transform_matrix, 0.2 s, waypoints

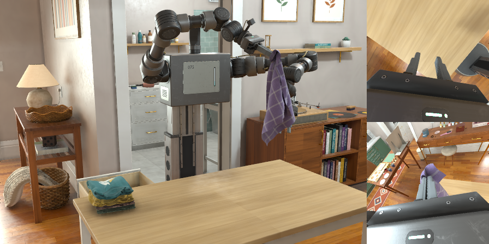R 624 79 1386, 75 46 -47, 47 -88 -10, 2. L 489 271 1010, 30 -26 -91, -89 -43 -17, 39. Base. Camera 1967 -908 1445, -90 39 -21, 40 92 -1
right matrix: 0.462 0.468 0.753 0.624 0.142 -0.878 0.458 0.079 0.875 -0.104 -0.472 1.386; gripper: 0.002
left matrix: 0.350 -0.886 0.305 0.489 -0.862 -0.432 -0.265 0.271 0.366 -0.170 -0.915 1.010; gripper: 0.039
base: 0.000 0.000 0.000

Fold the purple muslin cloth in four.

right matrix: 0.462 0.469 0.753 0.624 0.141 -0.877 0.460 0.078 0.876 -0.106 -0.471 1.386; gripper: 0.000
left matrix: 0.350 -0.886 0.304 0.490 -0.863 -0.432 -0.263 0.270 0.364 -0.170 -0.916 1.010
base: 0.000 0.000 0.053
